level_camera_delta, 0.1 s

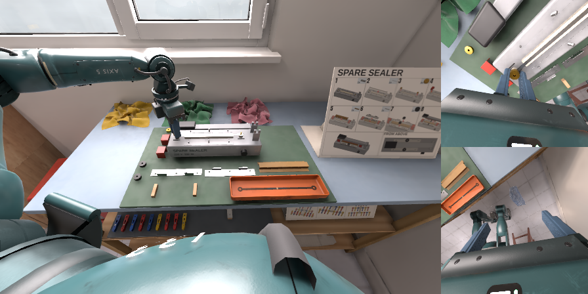R 419 133 106, -1 100 0, 95 1 -31, 110. L -152 341 416, -1 100 0, 57 1 -82, 20. Base. Head 18 45. Camera 438, 0 71 71, 100 0 0

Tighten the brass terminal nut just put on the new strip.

R500500500 L501500501500552500480 B500500500 E500500
